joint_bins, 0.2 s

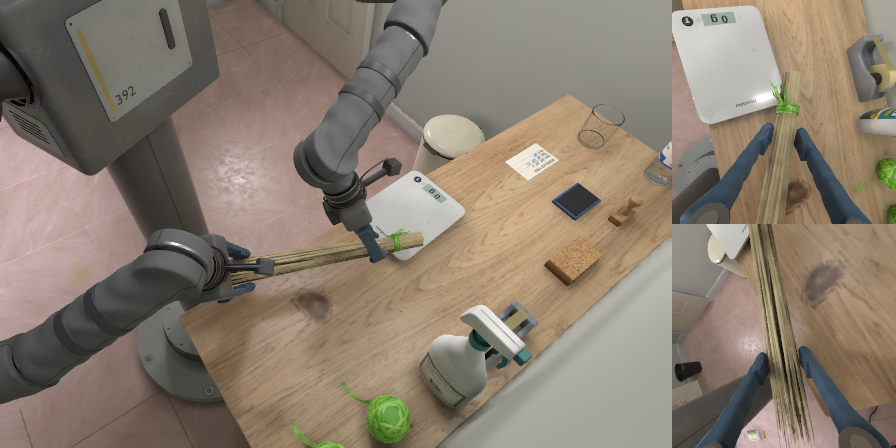R joints 15 40 -36 135 -151 111 -13, 307 -88 83, -7 49 -87, 62 -66 -42, 46. L joints 92 22 -117 116 -149 94 120, 488 91 87, 38 16 -91, 69 -71 16, 34. Camera 622 -362 799, -25 52 -81, 86 51 6

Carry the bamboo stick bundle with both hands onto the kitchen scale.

155 112 97 114 125 117 153 74 131 150 123 128 128 113 114 0
